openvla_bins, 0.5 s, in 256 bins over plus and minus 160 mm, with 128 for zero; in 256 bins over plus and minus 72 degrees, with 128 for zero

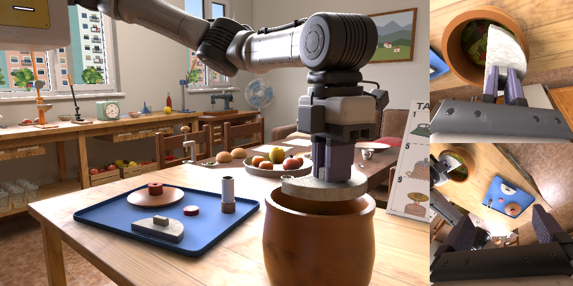R -129 -285 397, 10 95 28, -98 14 -11, 94. L 164 38 457, 3 98 18, 36 16 -92, 14. Camera 324, -3 -98 -18

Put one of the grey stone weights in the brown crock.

128 128 128 128 128 128 255 129 149 131 128 128 128 0
